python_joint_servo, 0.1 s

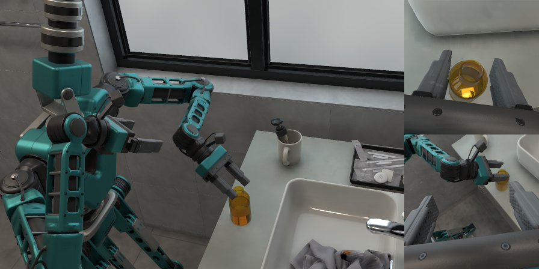R joints 87 42 -30 130 -75 87 33, 309 -62 413, 30 74 -60, 89 -44 -9, 94. L joints 58 46 -73 131 -160 74 66, 476 96 129, 78 -24 -58, -29 -96 0, 52. Torso joints 156. Camera 803 -792 1063, -33 72 -61, 93 34 -11
right.servo_j([1.524, 0.726, -0.528, 2.262, -1.306, 1.511, 0.571])
right.gripper.move(0.094)
left.servo_j([1.009, 0.797, -1.267, 2.282, -2.796, 1.290, 1.155])
left.gripper.move(0.052)
torso.move(0.156)

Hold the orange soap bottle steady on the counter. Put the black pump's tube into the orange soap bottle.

right.servo_j([1.449, 0.736, -0.549, 2.297, -1.390, 1.458, 0.548])
left.servo_j([1.036, 0.823, -1.235, 2.345, -2.742, 1.338, 1.152])
